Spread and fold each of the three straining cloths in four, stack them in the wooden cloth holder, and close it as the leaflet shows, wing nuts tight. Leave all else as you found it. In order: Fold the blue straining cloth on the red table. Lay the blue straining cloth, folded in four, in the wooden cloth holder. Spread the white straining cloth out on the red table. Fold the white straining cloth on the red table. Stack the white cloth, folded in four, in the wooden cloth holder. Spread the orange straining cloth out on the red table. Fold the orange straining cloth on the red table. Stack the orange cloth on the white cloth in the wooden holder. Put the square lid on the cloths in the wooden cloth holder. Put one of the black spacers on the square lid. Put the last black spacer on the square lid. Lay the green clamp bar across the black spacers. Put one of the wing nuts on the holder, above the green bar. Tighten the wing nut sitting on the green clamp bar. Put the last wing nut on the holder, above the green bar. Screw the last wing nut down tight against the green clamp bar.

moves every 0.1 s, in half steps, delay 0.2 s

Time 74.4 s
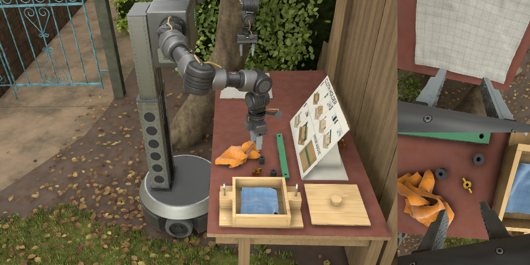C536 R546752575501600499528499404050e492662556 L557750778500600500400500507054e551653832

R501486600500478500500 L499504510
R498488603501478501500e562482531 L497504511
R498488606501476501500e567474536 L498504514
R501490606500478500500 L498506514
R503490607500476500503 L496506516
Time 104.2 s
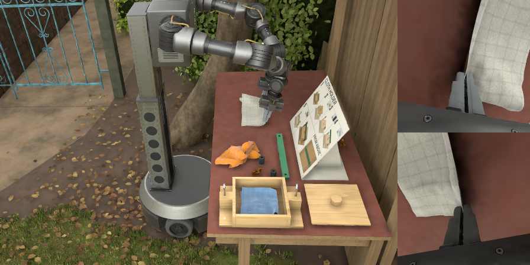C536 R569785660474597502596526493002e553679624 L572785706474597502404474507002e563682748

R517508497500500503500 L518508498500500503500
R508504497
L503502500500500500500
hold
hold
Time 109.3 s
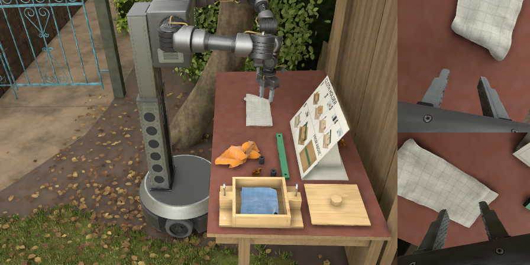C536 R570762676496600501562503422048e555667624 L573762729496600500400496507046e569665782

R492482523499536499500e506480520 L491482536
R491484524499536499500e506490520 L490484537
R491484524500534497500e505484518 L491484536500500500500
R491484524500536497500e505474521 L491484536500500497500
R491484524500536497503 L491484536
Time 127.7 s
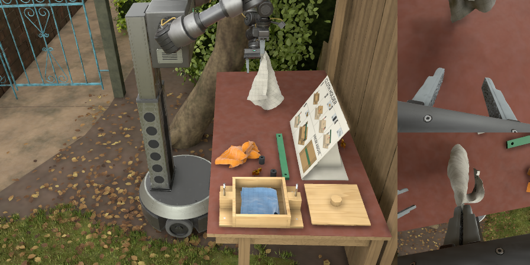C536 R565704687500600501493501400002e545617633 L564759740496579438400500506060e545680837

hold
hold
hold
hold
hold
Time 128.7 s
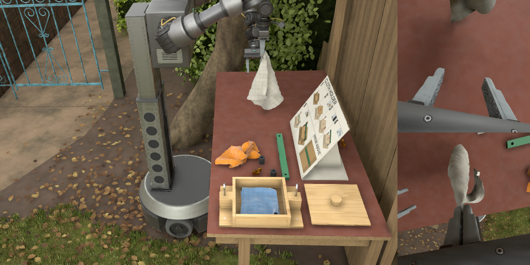C536 R565704687500600501493501400002e545617633 L564759740496579438400500506060e545680837

hold
L507504501503500500500
L506504494506500500500
L505504483508500500500
L506504506499500501500
hold
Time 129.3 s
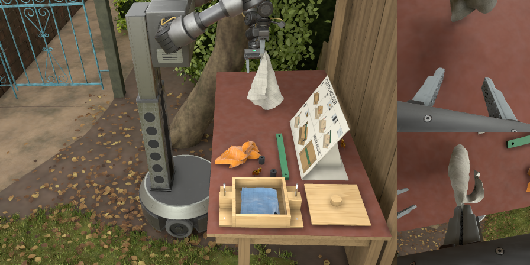C536 R565704688500600500493500400002e545617633 L564759740497579439400501506060e546679836

hold
L506504506500500500500
hold
hold
hold
hold
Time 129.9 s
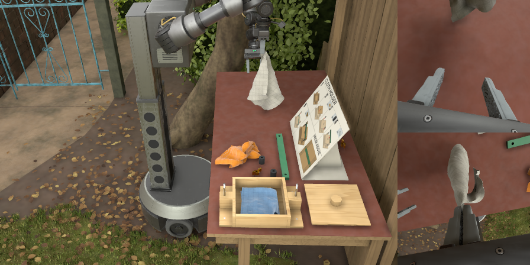C536 R565704688500600500493500400002e545617633 L564759740497579439400501506060e546679836

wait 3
L505500480511500500500
L507496457524502501500
L506496453525502499500
L500496462518500498500
L494496478510500498500
hold
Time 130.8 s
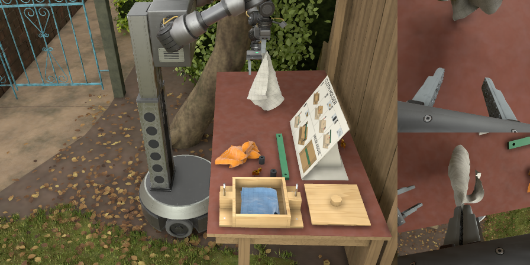C536 R567705689499600500493500400002e545617633 L566759733496587450400500507060e554677825

hold
hold
hold
hold
hold
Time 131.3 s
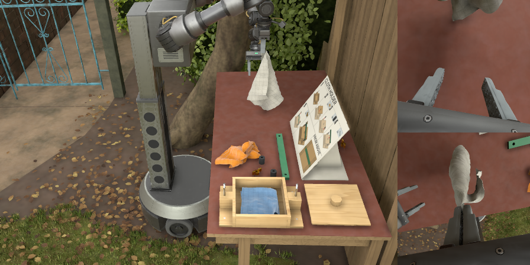C536 R566705689500600500493500400002e545617633 L565759732497588453400500507060e556676821

hold
hold
hold
L500502500
hold
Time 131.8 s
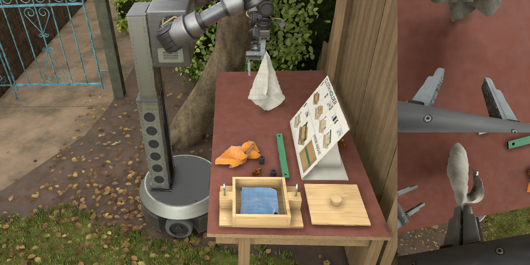C536 R566705689500600500493500400002e545617633 L565759732497588453400500507060e556676821

hold
hold
hold
hold
hold
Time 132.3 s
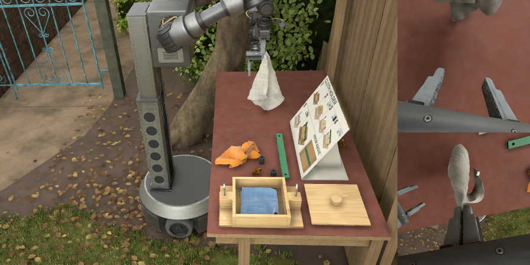C536 R566705688500600500493500400002e545617633 L565759732497588453400500507060e556676821

hold
hold
hold
hold
hold
hold
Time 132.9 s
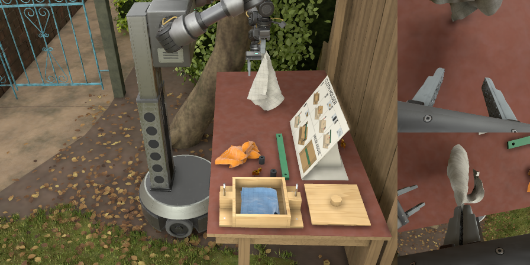C536 R566705688500600500493500400002e545617633 L565759732497588453400500507060e556676821

hold
hold
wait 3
R499498499500506500500 L501498496
R500498497500514500500 L504498493497500500497
R500498494500522500500 L507500490494500500500
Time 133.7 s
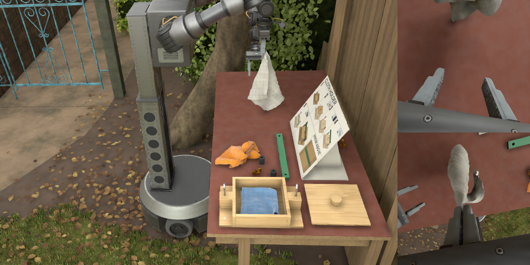C536 R566705688500600500493500400002e545617633 L565759732497588453400500507060e556676821

R500498494500526500500 L507500487494500500497
R498496496500528500500 L508500486494500500500
R498496496500528500500e496492499 L510498484494500500500
R500496494500530500500 L510498484493500502500
R500496494500530500500 L508498486493500502497
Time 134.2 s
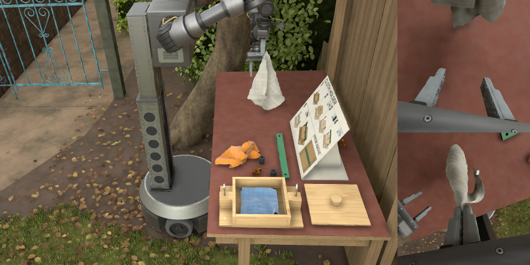C536 R566704687500600500472500404002e545617632 L567759729496586449400500507056e557677821

R498498496500528500500 L508500486494498500500
R498498496500528500500 L508500486493498499500
R500496494500530500500e492486500 L508500486493500499500
R500496494500530500500e487478505 L508500486494500500496
R498496496500528500500 L510498484494500500500
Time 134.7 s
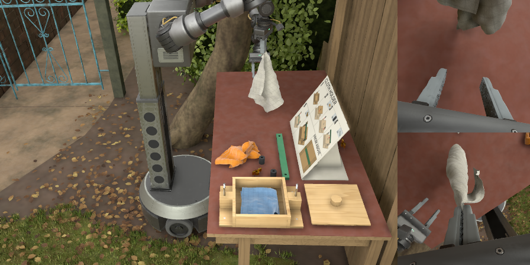C536 R566703686500600500448500415002e545617630 L569759725496583444400500507053e557679820

R498496496500528500500 L508498486493500502500
R501496493500528500500 L510500484493500502500
R503496494500528500500 L510500484494500500497
R501498496500530500500 L508500486493500499500
R498496496500530500500 L508500486493500499500
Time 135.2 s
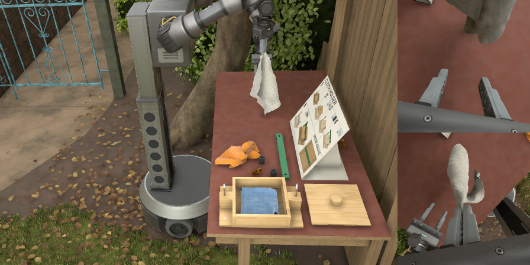C536 R566702685500600500428500431002e543615630 L571759721496580440400500507046e557681819

R498496496500530500500 L510500487494500500500
R498496496500528500500 L508498486493500502497
R500498494500528500500 L508498486493500502500
R500498494500528500500e496494499 L510500484494500500500e503502494
R500496494499530501500e492484503 L510500484494500500500e503502491
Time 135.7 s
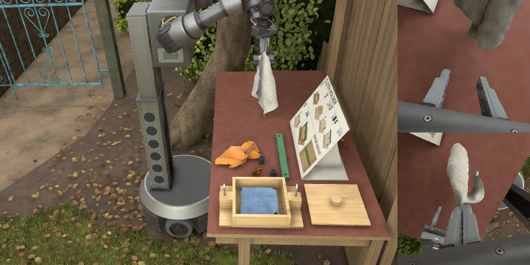C536 R566701684500600500412500452002e543615628 L573759717495576435400500507043e557684817

R498496496500530500500e489480503 L508500486493500499497e501506493
R498496496500528500500 L508498486493500499500
R498496496500528500500 L508498486493500502500
R500496494500528500500 L510498484493500502500
R501498493500530500500 L510500484494500500497
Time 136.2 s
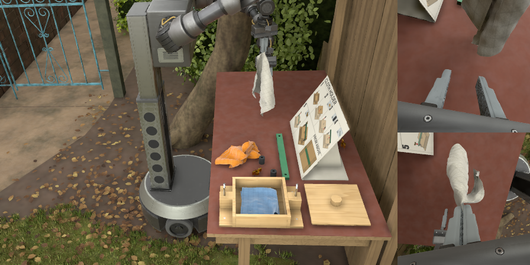C536 R566701682500600500403500476002e541613628 L576758713495572431400500507040e557685816

R500498494500530500500 L508500486494500500500
R498496496500528500500 L507500487494500500500
R498496496500522500500 L507500490494498500500
R499498499500516500500 L505500491
R499500499 L503500494497500500500
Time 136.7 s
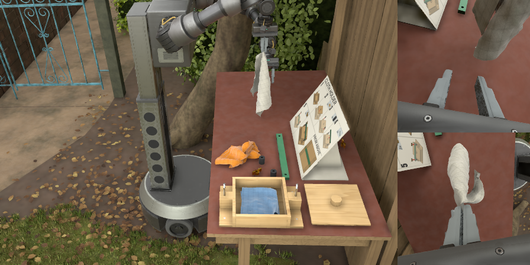C536 R566700681500600500400500502002e542614626 L578758709495568427400500507037e558687814

hold
hold
hold
hold
hold
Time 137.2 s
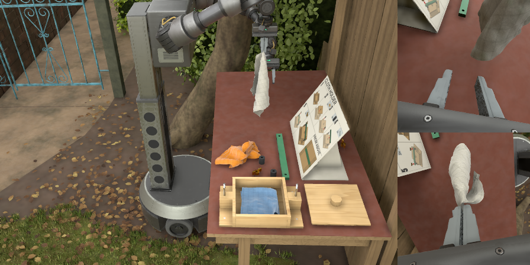C536 R566700681500600500400500507002e542614625 L579758708495567426400500507037e557688813

hold
hold
hold
hold
hold
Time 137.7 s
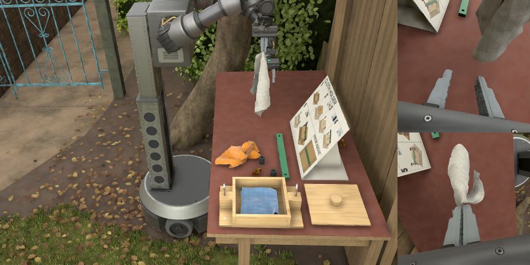C536 R566700681500600500400500506002e542614625 L579759708495567426400500507037e557688813

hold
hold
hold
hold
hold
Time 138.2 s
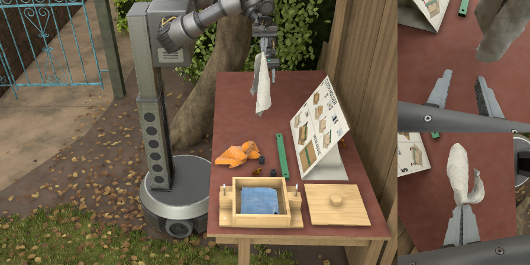C536 R566700681500600500400500506002e542614625 L579758709495567426400500507037e557688813

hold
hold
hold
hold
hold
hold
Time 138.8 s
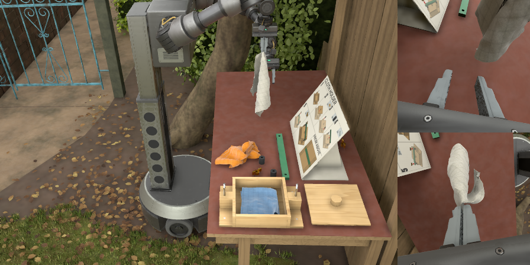C536 R566700681500600500400500506002e542614625 L579758709495567426400500507037e557688813

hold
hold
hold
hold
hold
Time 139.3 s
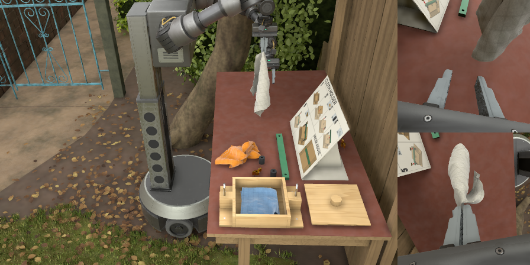C536 R566700681500600500400500506002e542614625 L579758709495567426400500507037e557688813

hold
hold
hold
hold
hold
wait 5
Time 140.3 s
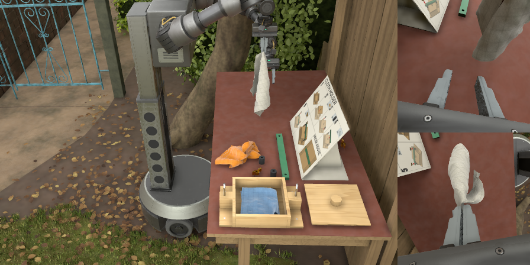C536 R566700681500600500400500506002e542614625 L579758709495567426400500507037e557688813

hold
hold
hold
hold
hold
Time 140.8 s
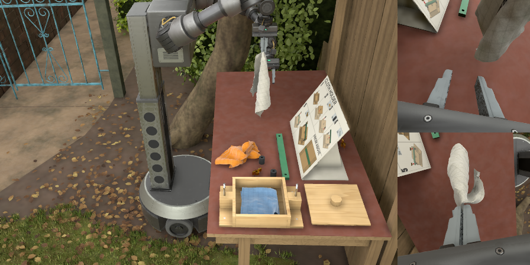C536 R566700681500600500400500506002e542614625 L579758709495567426400500507037e557688813

R500498500500494500500 L499498501
R499498499500486500500 L500498503
R500498497500478500500e494490503 L500498503
R500500497500470500500 L499496504
R500498497500468500500 L499496504
R498498496500468500500 L500496506
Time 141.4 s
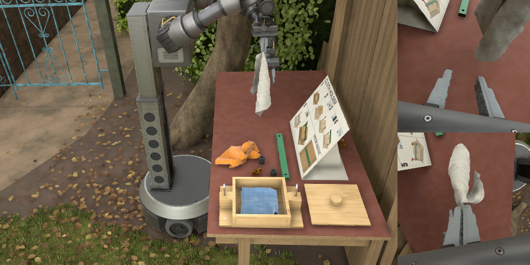C536 R566700680500600500400500495002e541613626 L579758709495567426400500507037e557688814

R500498494500468500500
R500498494500468500500 L500496503
R500498497500468500500 L499496504
R500498497500468500500 L499496504
R500500497500466500500 L499496504
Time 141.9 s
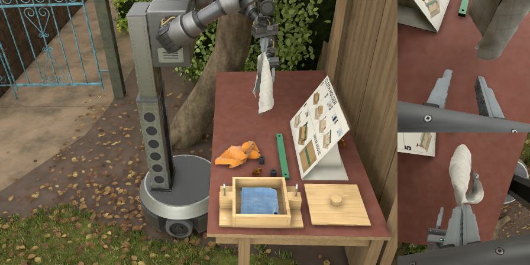C536 R566699679500600500406500466002e540612625 L579757710495567426400500507037e557688815

R498498496500468500500
R498498496500468500500 L499496501
R498498496500468500500 L499496501
R500500497500468500500e493490502
R500498497500468500500 L499498504
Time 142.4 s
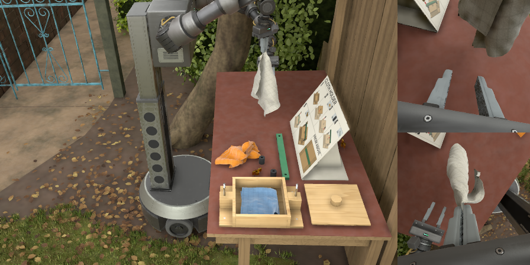C536 R566699678500600500420500440002e539611625 L578756711495567426400500507037e557687816

R499498499500466500500
R499498499500466500500 L499496501
R500500497500468500500 L499496501
R500500497501468499500
R500498497501468499500 L499498501
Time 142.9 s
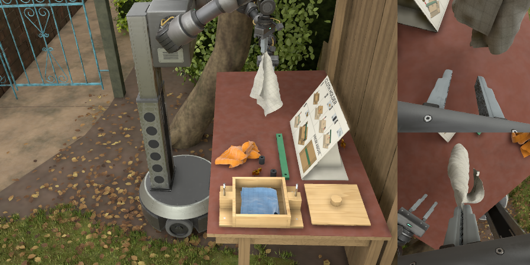C536 R565699678499600500441500419002e538609625 L578756712495567426400500507037e557687816

R500498497500468500500 L499498501
R499498499500468500500 L499498501
R499500499499468499500 L499498501
R500500497499468499500 L499498501
R500500497500468500500 L499498501
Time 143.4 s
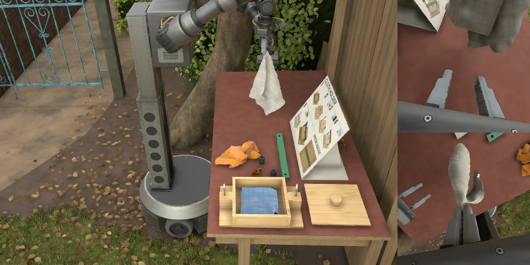C536 R565698677500600500467500406002e537608625 L578755712495567426400500507037e556686817

R500498500500468500500e494490503 L499498501
R500498500500468500500 L499498501
R499500501500466500500 L499498501
R499500499500468500500 L499498501
R500500500500468500500 L499498499
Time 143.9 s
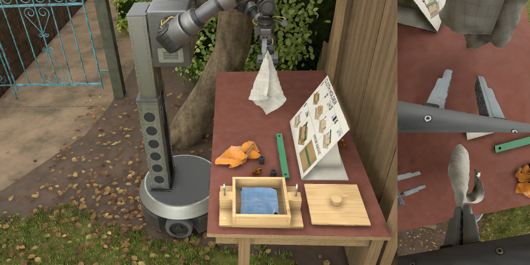C536 R566698677500600500495500400002e536606625 L578755712495567426400500507037e556686817

R500500500500468500500 L499498499
R500500500500468500500
R500498500500468500500 L499498501
R500498500500468500500
R500500500500468500500 L497498500
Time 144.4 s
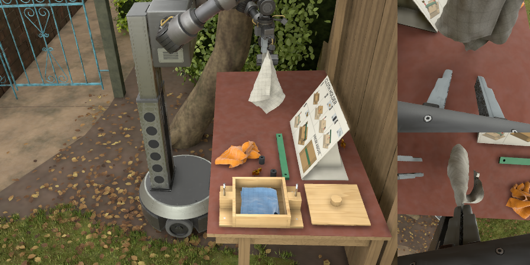C536 R566699677500600500524500403002e536606626 L577755712495567426400500507037e556686818

R500500500500468500500e494492506
R500500500500468500500
R500500500500466500500 L499498499
R500500500500466500500
R501500499500468500500
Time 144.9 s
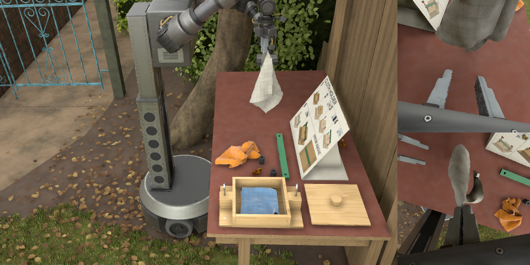C536 R566698677500600500551500414002e535604627 L577754712495567426400500507037e556686818

R501498499500468500500 L499500499
R501498499500468500500 L496500499
R501500501500468500500 L496498499
R501500501500468500500
R500500500500468500500 L499498499
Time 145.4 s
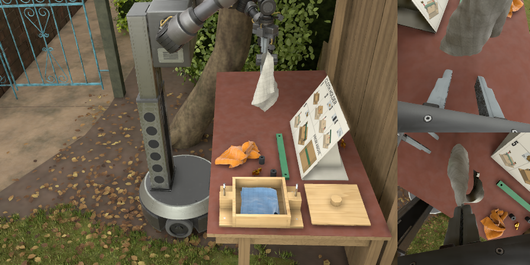C536 R566698677500600500574500433002e535604627 L576754712495567426400500507037e556686818

R501500499500468500500e494492506
R501500499500468500500
R501498501500468500500 L497498497
R501498501500468500500
R501500499500468500500
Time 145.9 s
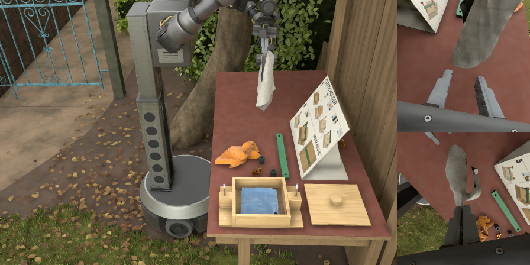C536 R567698677500600500590500457002e534602628 L576754712495567426400500507037e556686818

R501500499500466500500 L499500499
R501500499500468500500 L497500497
R503500500500468500500
R501500501500468500500 L497500497
R501500501500466500500
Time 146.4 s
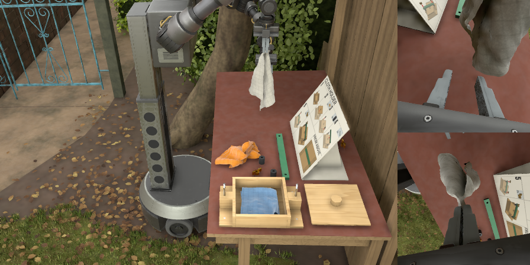C536 R567698677500600500599500485002e533602629 L576754711495567426400500507037e556686818

R503500500500468500500 L497498497
R501500499500468500500 L497498497
R501498499500468500500e494492506
R501498499500468500500 L497500497
R503500500500474500500 L497500497
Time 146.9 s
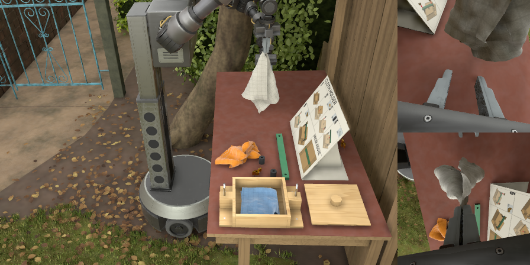C536 R568699677500600500599500515002e533601630 L575753711495567426400500507037e556686817

R501500501500482500500
hold
hold
hold
hold
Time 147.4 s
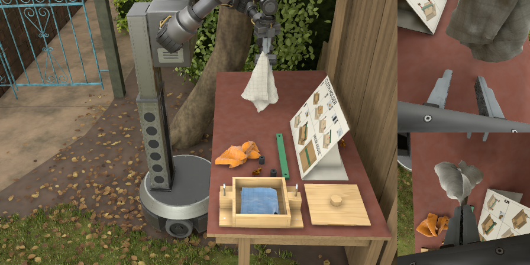C536 R568698677500600500595500531002e532600631 L575753710495567426400500507037e556686817

hold
hold
hold
hold
hold
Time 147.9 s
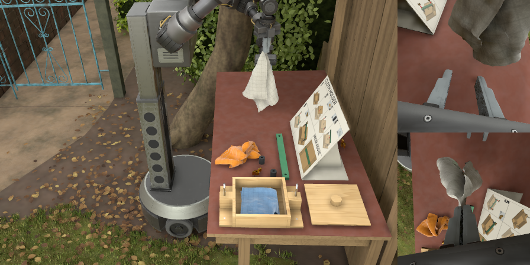C536 R568698677500600500595500531002e532600631 L575753710495567426400500507037e556686817

hold
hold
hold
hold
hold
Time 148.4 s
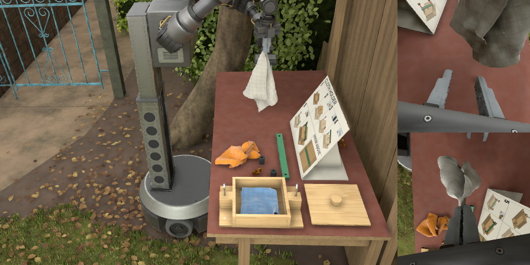C536 R568698677500600500595500531002e532600631 L575753710495567426400500507037e556686817

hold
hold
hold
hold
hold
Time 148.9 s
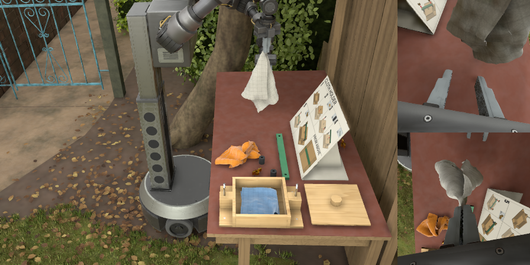C536 R568698677500600500595500531002e532600631 L575753710495567426400500507037e556686817

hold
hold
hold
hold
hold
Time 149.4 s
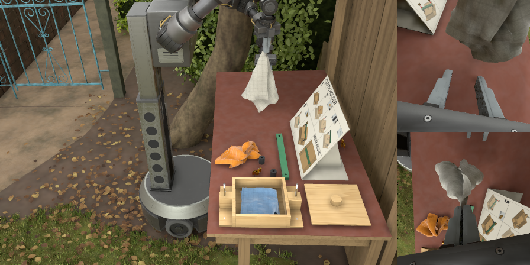C536 R568698677500600500595500531002e532600631 L575753710495567426400500507037e556686817

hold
R500500500500504500500
R500500500500510500500
R500500500500518500500
R499500499500522500500
R499500499500522500500
